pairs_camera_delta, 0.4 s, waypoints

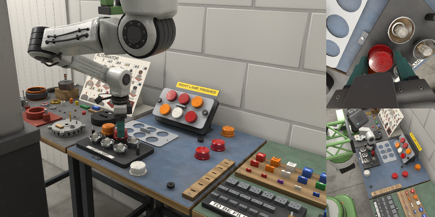R -172 92 1315, -2 94 34, 12 34 -93, 62. Base. Camera 613, 2 -94 -35

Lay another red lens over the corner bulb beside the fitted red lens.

position x=+32 y=-27 z=-18 grip=+8 | base forward=+0 left=+0 turn_left=+0.0
